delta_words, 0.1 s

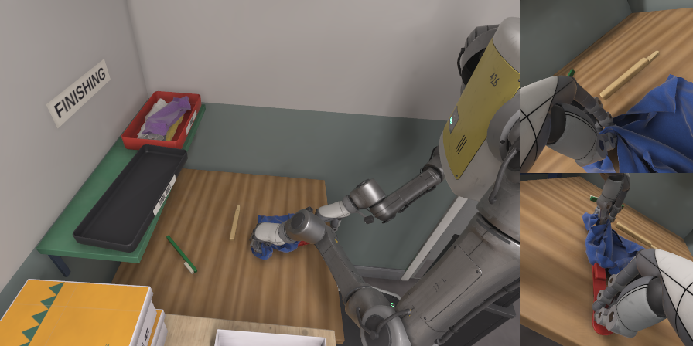R 259 866 646, -8 99 -14, -99 -7 9, 0, tips 18 46 133, 26 56 136, 6 53 134, -11 55 131. L 51 844 586, -4 99 11, 95 7 -31, 0, tips 19 -50 131, 24 -64 136, 6 -61 134, -12 -58 131. Base. Camera 885, 3 66 75, 100 -4 0

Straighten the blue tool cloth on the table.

R down 1 tipaway 0t501501500i499498499m500501501r500500500 L left 10 up 2 near 2 ccw 1 tipleft 1t501483492i498517493m500507497r500500500
